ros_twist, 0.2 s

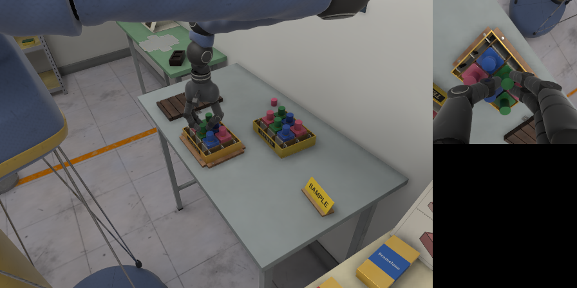R 585 -73 96, -3 5 -100, -48 87 6, 13, tips 0 -17 176, 15 18 178, -15 19 177. Base. Camera 39 -762 748, 50 58 -65, 71 -70 -8

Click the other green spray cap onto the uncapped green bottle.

twist: {linear: {x: 0.000, y: 0.000, z: -0.034}, angular: {x: 0.00, y: 0.00, z: 0.00}}
gripper: {position: 0.000}
thumb: {thumb_x: 0.000, thumb_y: 0.000, thumb_z: 0.000}
index: {index_x: 0.000, index_y: 0.000, index_z: 0.000}
middle: {middle_x: 0.000, middle_y: 0.000, middle_z: 0.000}
cmd_vel: {linear: {x: 0.000, y: 0.000}, angular: {z: 0.00}}
